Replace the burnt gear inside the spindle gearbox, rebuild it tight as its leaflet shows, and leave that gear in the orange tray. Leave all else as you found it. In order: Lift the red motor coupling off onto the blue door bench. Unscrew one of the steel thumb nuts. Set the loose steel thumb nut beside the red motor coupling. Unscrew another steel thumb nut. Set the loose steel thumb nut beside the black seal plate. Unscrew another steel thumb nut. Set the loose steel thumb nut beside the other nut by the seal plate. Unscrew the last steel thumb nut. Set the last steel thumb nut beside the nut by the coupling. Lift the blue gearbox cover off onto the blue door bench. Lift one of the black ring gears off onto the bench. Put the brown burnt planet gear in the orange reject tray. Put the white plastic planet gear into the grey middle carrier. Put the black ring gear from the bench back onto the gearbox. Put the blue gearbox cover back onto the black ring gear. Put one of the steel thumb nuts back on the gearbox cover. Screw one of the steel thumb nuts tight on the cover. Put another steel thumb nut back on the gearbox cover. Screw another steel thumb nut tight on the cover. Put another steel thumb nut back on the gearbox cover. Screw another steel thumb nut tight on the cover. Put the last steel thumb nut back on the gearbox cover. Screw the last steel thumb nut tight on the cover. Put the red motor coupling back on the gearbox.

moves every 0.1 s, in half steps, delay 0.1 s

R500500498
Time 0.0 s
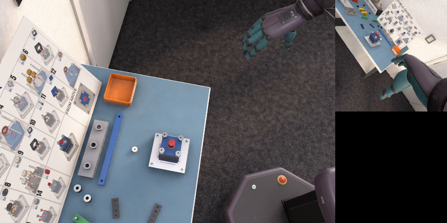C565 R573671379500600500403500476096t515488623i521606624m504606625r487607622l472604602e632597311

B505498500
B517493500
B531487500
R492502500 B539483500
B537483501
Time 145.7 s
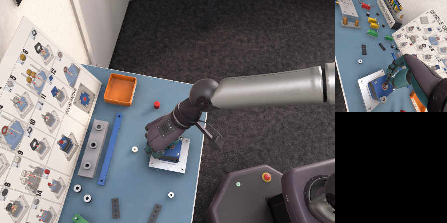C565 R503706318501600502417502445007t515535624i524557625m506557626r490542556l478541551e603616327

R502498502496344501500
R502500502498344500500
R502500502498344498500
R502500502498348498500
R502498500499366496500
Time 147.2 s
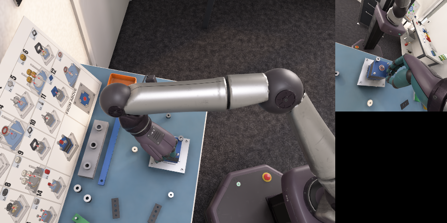C565 R502705319500600500587500450008t515535624i523558625m506557626r490542558l479541553e564644332

R502492498e497488483
R502484498500506500500e499478473
R502478490500534500500e510470480
R501474484500566500500
R498482477500596500500
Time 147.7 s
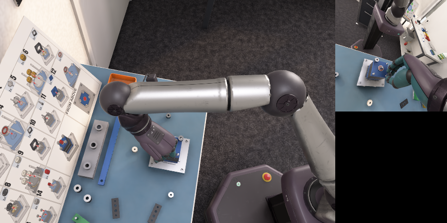C565 R502703318500600500584500446008t515535624i523558625m506557626r490542558l479541553e564641329

R497488473500616500500t499507498
R498494469498626500500t499508498i500497499m500495497
R498496467498630502500t500509498m500494497r500501499l500500499
R498496467498630502500r500501498
R496498467498630502500t500509497
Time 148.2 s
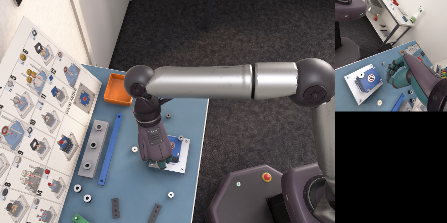C565 R502701313500600501523500403007t515535624i524557625m506557625r490542558l479541553e577630331

R496498467498630502500l500500499
R498498469500632500500
R498498469500632500500
R498498469500630502500
R500498471500618502500
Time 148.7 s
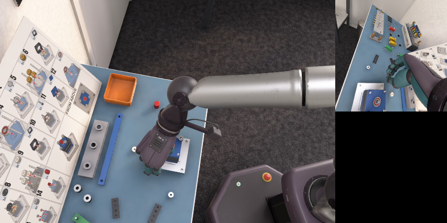C565 R500701306501600500437501423007t515535624i524557625m506557625r490543557l478541551e595615318

R499498475502606502500
R498498477502596502500
R498498477502586502500
R498498479502578502500
R498498481502572502500
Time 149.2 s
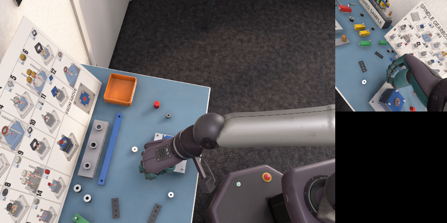C565 R500702301501600500401501488007t515535624i524557625m506557625r490543556l478541551e603607298

R498500481502570502500
R498502481502572502500
R498504481502572502500
R497512483502574502500
R497538483502574502500
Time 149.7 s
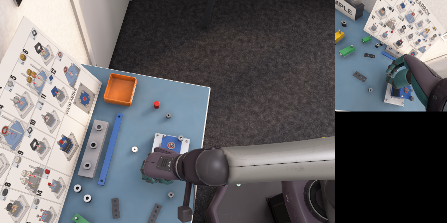C565 R499702297501600499407501538007t515535624i524557625m506557625r490543556l478541551e603607287

R497570485502570502500
R498600489502550500500
R499610496t500508498
R502602498500510500500t500506499i499498500m500495498
R504584501r500500501l500500501
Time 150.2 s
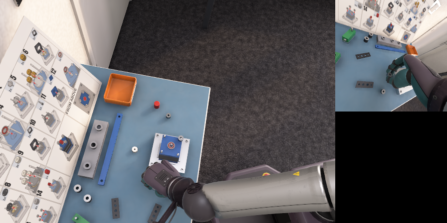C565 R498716294500600500430500572007t515535624i524557625m506557625r490543556l478541551e590611278

R504558501t500507498
R502536500
hold
R502506502t500505498i500499499m500496498
Rt500502500i500499500m500499500
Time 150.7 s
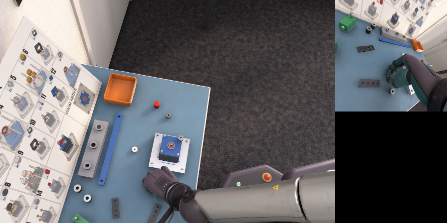C565 R499729294500600500431500573008t515535624i524557626m507557626r490543557l478541552e583615273

Rt500499500i500501500m500501500
Rt500497500i500503500m500503500
Rt500495500i500505500m500505500
hold
Rt500498500i500504500m500504500r500499502l500499501
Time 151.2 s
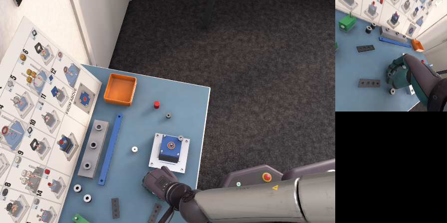C565 R499729294500600500431500573013t515531624i524560626m507560626r490543557l478541552e583615273

Rt500501500i500501500r500498504
Rm500501500r500500504l501498503
Rr500500504l501498503
Rr500501503l501498503
Rr500500502l500500504
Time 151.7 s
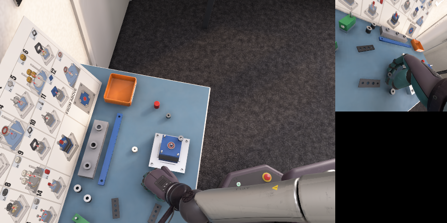C565 R499729294500600500431500573018t515530625i524563626m507564626r490542562l478539555e583615273

Rr499500502
Rl500501503
Rr500499501
Rr500499501
hold
Rr500499501
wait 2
R502480502
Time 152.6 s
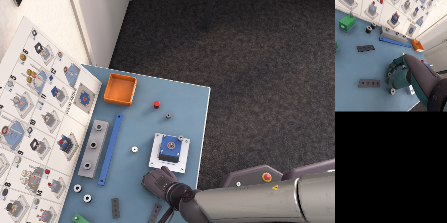C565 R499729294500600500431500573018t515531625i524563626m507563626r490540566l478539560e583615273

R502458502
R502426502
R501402504500502500500
R505382507500512500500
R509376516500528500500
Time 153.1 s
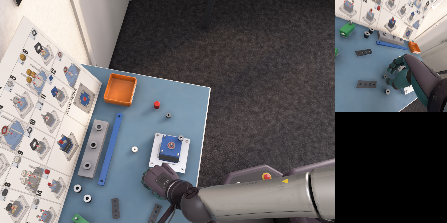C565 R499719294500600500431500573018t515531625i524563626m507563626r490540566l478539560e589612276

R518402532500562500500e524490511
R527438548498594500500
R533472560500618500500
R534490566500628498500
R536498566500630498500
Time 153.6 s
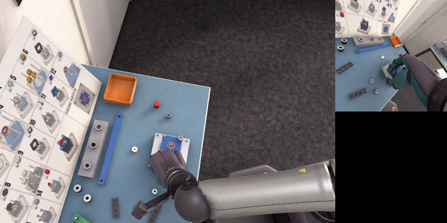C565 R502702301499600499470501596018t515531625i524563626m507563626r490540566l478539560e593610278

R536500566500630498500
R538502567500630498500
R537502569500632498500
R535502568500632498500
R535502568500630498500
